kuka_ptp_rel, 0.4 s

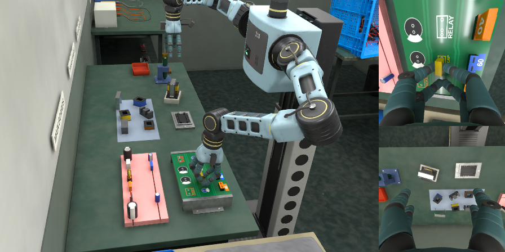R joints 116 85 -104 127 -81 98 133, 360 -323 277, 0 0 -100, 0 100 0, 112, tips 19 -66 131, 19 66 131, -19 66 131, -19 -66 131. L joints 48 80 -80 130 -123 67 -124, 345 287 59, 13 0 -99, -99 0 -13, 5, tips 19 6 128, 19 -15 131, -19 -4 130, -19 6 130. Torso joints 746. Base. Camera 596 1181 826, -18 -83 -52, -98 19 4

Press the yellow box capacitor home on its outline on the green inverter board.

R: PTP_REL {A1 0.01, A2 -0.08, A3 0.01, A4 -0.04, A5 0.03, A6 0.01, A7 0.04}
L: PTP_REL {A1 -0.33, A2 -0.22, A3 -0.22, A4 -0.52, A5 -0.38, A6 -0.47, A7 -0.06}
L: GRIP(0.0)
L: SET_thumb({thumb_x -0.2, thumb_y 1.1, thumb_z 0.8})
L: SET_index({index_x 0.0, index_y 1.9, index_z -0.7})
